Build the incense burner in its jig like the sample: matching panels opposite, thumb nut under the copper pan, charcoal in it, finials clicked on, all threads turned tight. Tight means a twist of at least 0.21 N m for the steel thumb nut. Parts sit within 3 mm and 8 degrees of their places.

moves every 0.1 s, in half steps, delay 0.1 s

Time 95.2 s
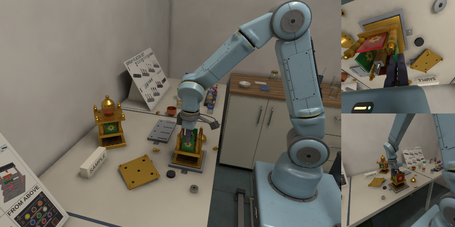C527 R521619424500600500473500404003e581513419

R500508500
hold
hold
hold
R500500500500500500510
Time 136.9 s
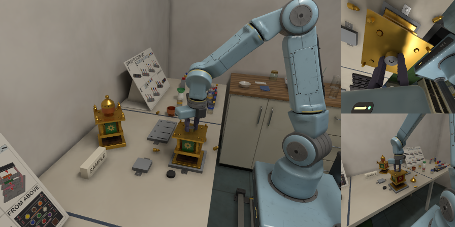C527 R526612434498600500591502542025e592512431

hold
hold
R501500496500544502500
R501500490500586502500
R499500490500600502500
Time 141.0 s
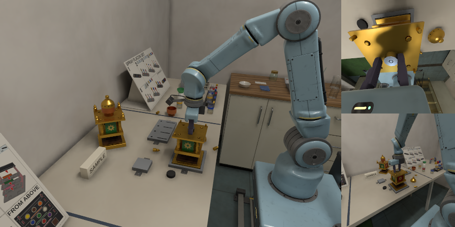C527 R524612437500600498508502600036e584512413

R486500496500394500500
R487500494500394500500e493504519
R487502492500394500500e495504520
R489500491500390500500
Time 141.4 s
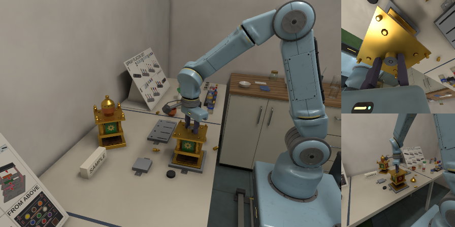C527 R521612436501600499433502574036e583512416

R492500485500390500500
R496500483500388500500
R500500486500388498500
R502500486500392498500
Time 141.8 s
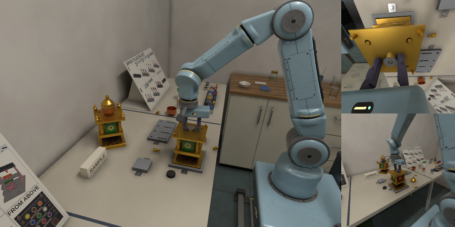C527 R520613433502600500400502500036e583513419

R504500484500392500500
R508500487500392500500
R509500489500388500500
R511500491500390500500
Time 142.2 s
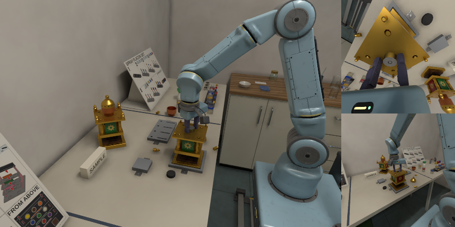C527 R521613430502600502432502427036e584512420

R515500494500392500500
R515500496500398500500
R514500500500398500500
R514498502500402500500
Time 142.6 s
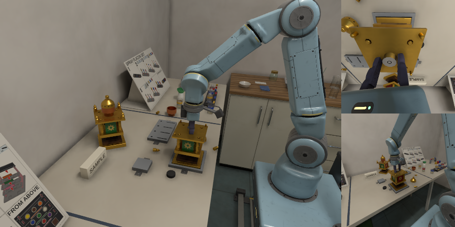C527 R524613429500600502507502400036e587512421

R514500504500404500500
R511500508500404500500
R509500509500404500500e514500520
R509500511500406500500
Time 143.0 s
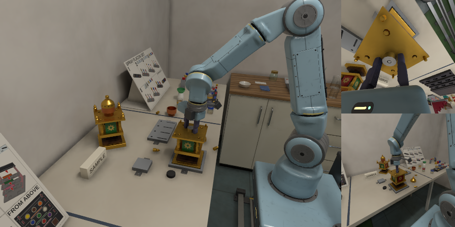C527 R526613430499600502572502430036e590511423

R506500513500404500500
R504500513500404500500
R500500512500404500500
R496500514498400500500
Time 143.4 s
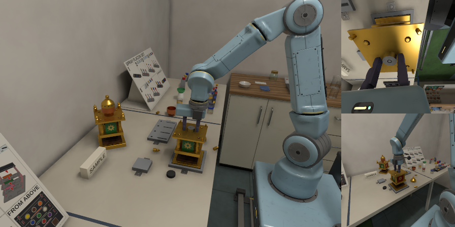C527 R528613433498600501600502496036e593511427

R495500509498420500496
R496500503500458500500
R496500499500490500482
R496500499500500500500
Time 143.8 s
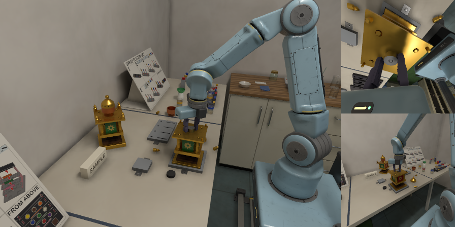C527 R527613434498600499591502542030e593512431

hold
hold
hold
hold
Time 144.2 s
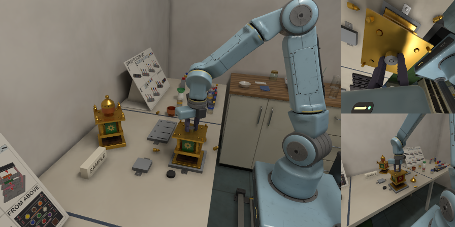C527 R526613434498600499591502542025e592512432

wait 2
R501500496500544500500
R501500492500586500500
R499500490500600500500
R499500492500598500500
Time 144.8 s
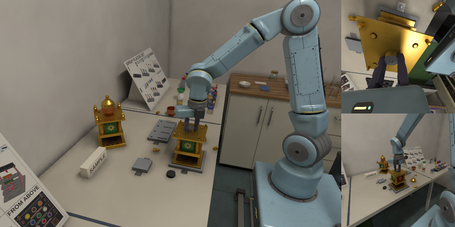C527 R527613433498600500599502511025e592512429

R497500492500600500500
R497500492500598500500
R495500493500598500500
R495500495500600500500
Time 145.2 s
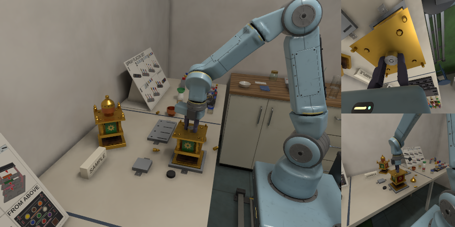C527 R526613431498600501581502441025e591511425

R495500495500600500500
R494500497500602500500
R494500499500602500500
R494500499500604500500
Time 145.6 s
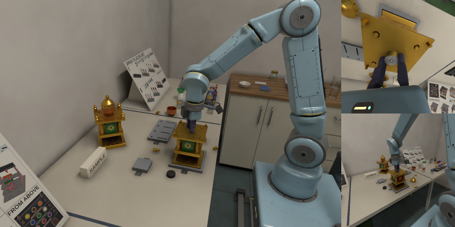C527 R524613430499600502519502402025e588511422

R494500501500602500500
R496500503500604498500
R496500503500604498500
R497502506500604498500
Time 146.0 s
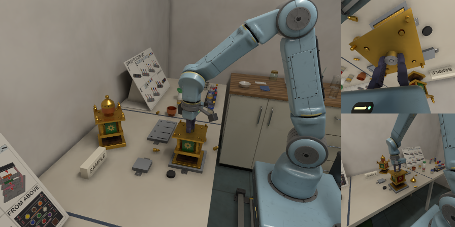C527 R521613431500600502445502417025e585512420

R499502504500588498500
R500500502500570500500e496502501
R502500500500542500500
R503502496500518498500
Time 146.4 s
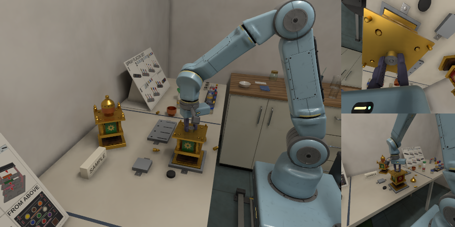C527 R520613433501600501405502467025e584513419

hold
hold
R503502496498518498500
R502500498498536500500
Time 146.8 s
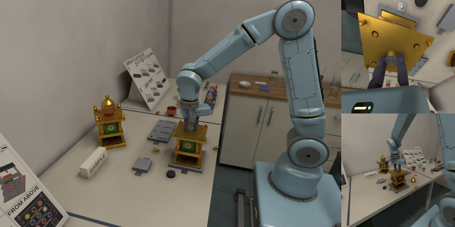C527 R520613433501600501403502475025e584513419

R502500498500542500500
R502502498500540498500
R502502498498526498500
hold
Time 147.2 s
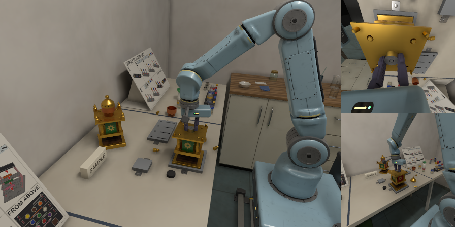C527 R520613434501600501400501502025e583513419

hold
R500500500500500500500
hold
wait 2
R500500500500500500510
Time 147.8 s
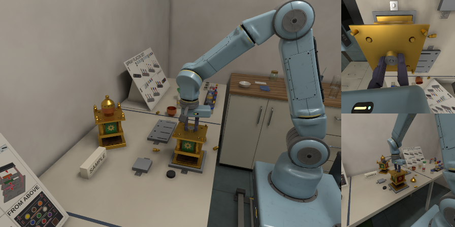C527 R520613434501600500400501505025e583513419

hold
hold
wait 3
R500496498
R499490496498502500500
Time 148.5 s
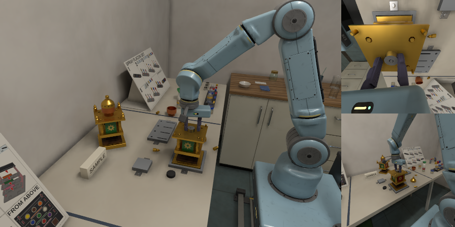C527 R520613434501600500400501505035e583513419

R498474500
R495462509500500500503
R492466531
R489480555500500500505
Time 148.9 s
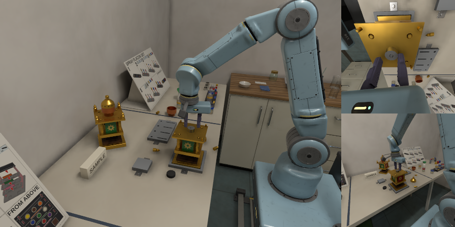C527 R520608435501600500400501506036e585512418

R484504579
R479520596500498500504
R478530604
R480532604500498500505
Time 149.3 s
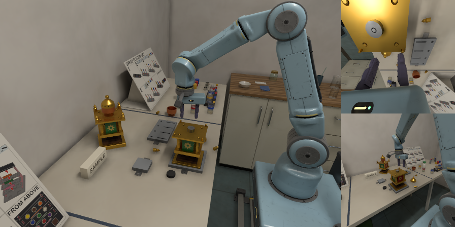C527 R516607451501600500400501505045e580515424

R480532604
R478532604500498500505
R478532604
R478532604502500500504
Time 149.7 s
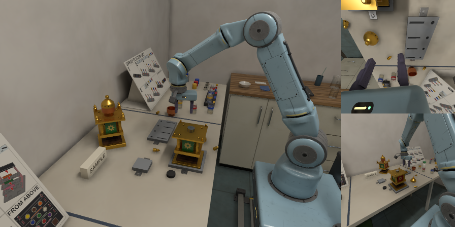C527 R511614473502600499400502504056e571522437

R478532606502498500500
R478532606
R478532606
R478532604500500502504
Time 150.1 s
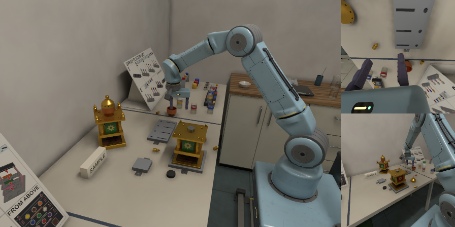C527 R506621496502600500400502502060e563534451

R479532602e480576572
R480532602502498502500
R483530586
R485526565
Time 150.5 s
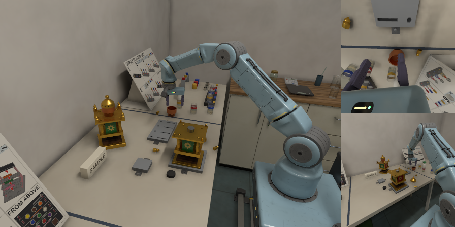C527 R502628519501600500400501502064e557551466

R491522541
R496514518
R497506504
R498500502500500500500
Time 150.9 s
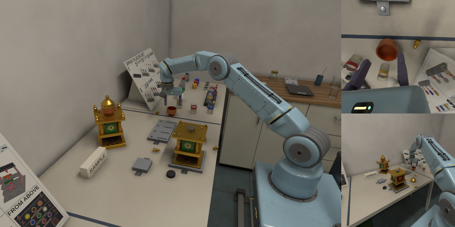C527 R499633529501600500400501501064e555562473

R500500500
hold
hold
R498508500
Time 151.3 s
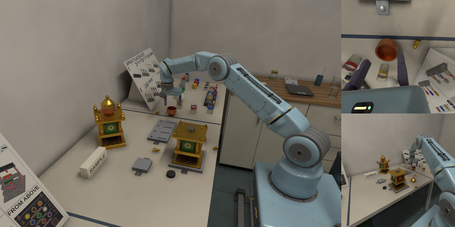C527 R499633529501600500400501501064e555562473

R498518500
R498532500500498500500
R498536500500498502496
R500532500
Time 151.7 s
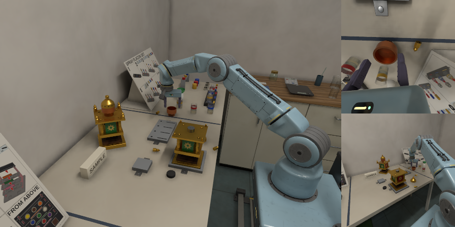C527 R499636529501600500400501501064e554564473

R502520500500500500495
R504510501
R504504501
hold
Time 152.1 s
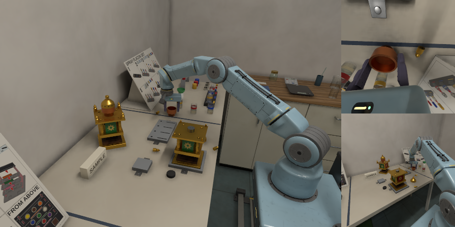C527 R499642529501600500400501500058e554565474

hold
R500500500500500500484
hold
hold
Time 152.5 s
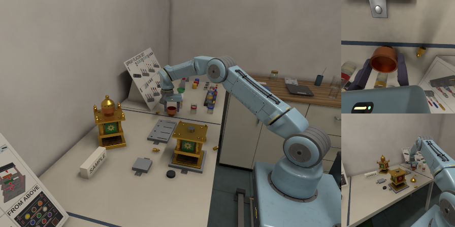C527 R500642529501600500400501500054e554565474

hold
hold
hold
R500492500
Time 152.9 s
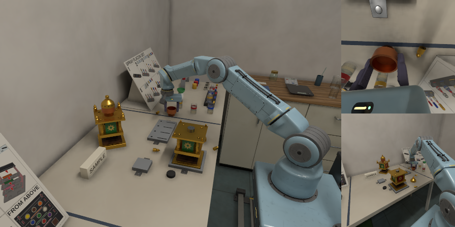C527 R500642529501600500400501500053e554565474

R500480498
R504462484
R506444469
R509430449
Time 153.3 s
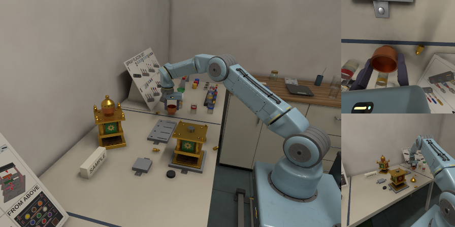C527 R500637528500600500400500500052e555562473

R511424433
R512422423
R514424421
R515430417
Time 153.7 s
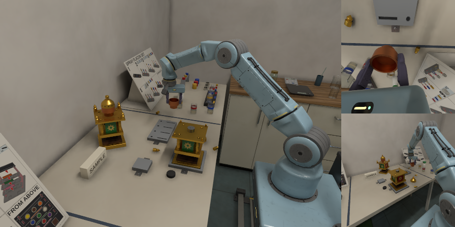C527 R502621514500600500400500501052e559545462

R515436413
R514454405
R516470397
R518480391
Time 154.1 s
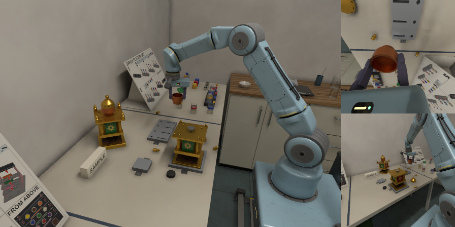C527 R506608495500600500400500501052e566530448

R519484389e538456442
R519486387
R518488391
R518488391
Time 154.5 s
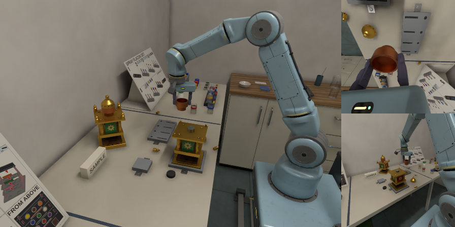C527 R510604471500600500400500501052e575520434

R518486391
R518486393
R518490393
R513496415
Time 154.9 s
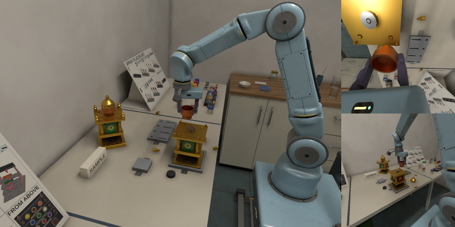C527 R514602447500600500400500501052e582514423

R510502441
R504506468
R502506486
R500504498
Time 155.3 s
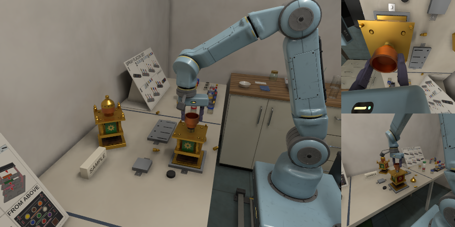C527 R517602433500600500400500501052e586511417

R500502500
hold
hold
R500502500
R500504502
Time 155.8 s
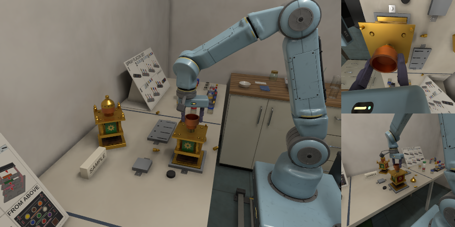C527 R517603433501600500400501500052e586512417

R500508502
R500510500
R500512500
R500510500
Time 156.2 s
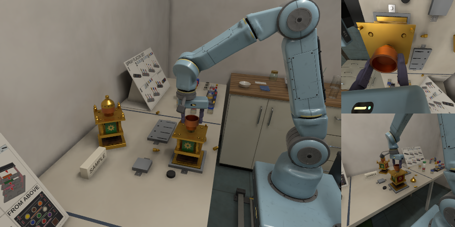C527 R517604433500600500400500500052e585512418

R500510500
R500510500
R500510500
R500508500
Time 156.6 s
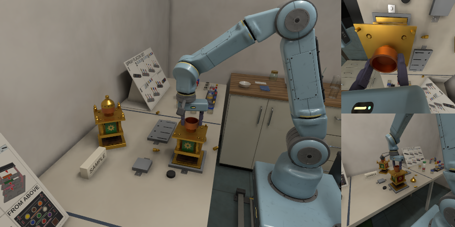C527 R517607433500600500400500500052e584512418

hold
hold
R500502500500502500510
hold
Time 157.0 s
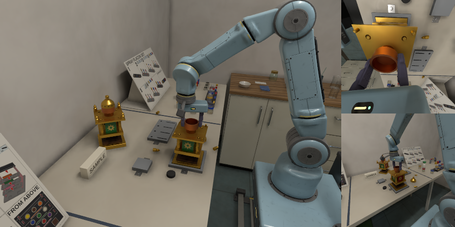C527 R517608433501600500400501501052e583513418

hold
hold
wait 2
R500494500
R498486500
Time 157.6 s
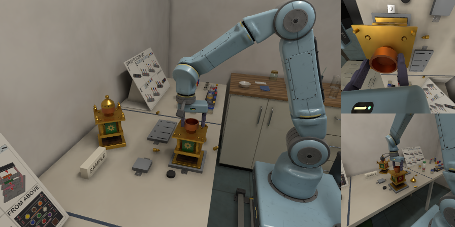C527 R517608433501600500400501501063e583513418

R496470497
R493456493500500500494
R484458480
R473472462500500500486
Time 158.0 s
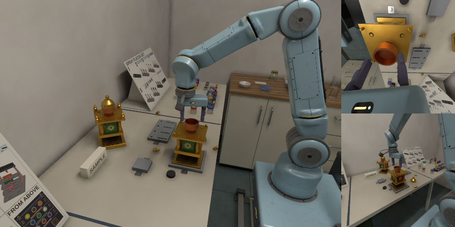C527 R516600432500600500400500502057e586512417

R457496440
R447518425500500500492
R449538427
R456552436
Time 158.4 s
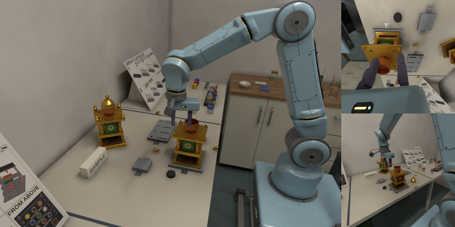C527 R506601418501600500400501502042e581513414

R471572458
R486590480
R495602493500500502500e448530509
R498604498e446532511
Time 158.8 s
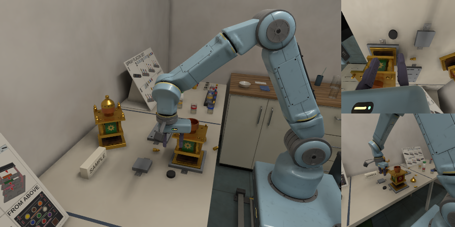C527 R501618410501600500400501502042e568519413

R502592500e451532508
R502578500
R500550500
R500524500
